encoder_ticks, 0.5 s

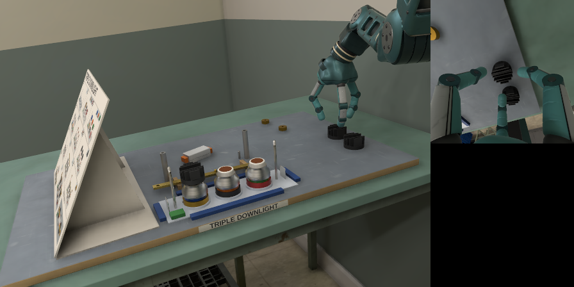R joints 16 27 71 35 -78 118, 561 -73 894, 0 0 -100, -71 -70 0, 65, tips 0 -41 152, 35 20 152, -36 21 152. Torso joints 780. Base. Camera -315 391 1219, 92 -14 -36, -19 -97 -11
2229,2350,2857,2445,1162,3390,65,0,-41,152,35,20,152,-36,21,152,780,0,0,2048

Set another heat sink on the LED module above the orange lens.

2227,2353,2779,2454,1226,3345,50,0,-31,152,28,16,152,-29,17,152,780,0,0,2048
